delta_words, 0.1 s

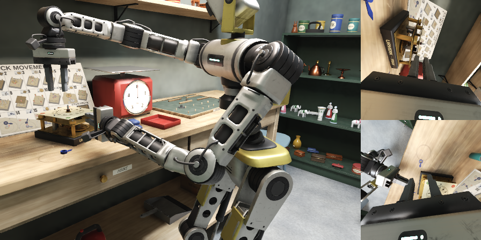R -386 144 843, 0 100 0, -100 0 3, 34. L -315 260 911, -73 0 69, 0 -100 0, 12. Base. Camera 370, 1 27 96, 100 -3 0

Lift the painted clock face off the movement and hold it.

R up 23 away 1 tipaway 0 L left 18 down 6 away 18 tipaway 0 B500500500
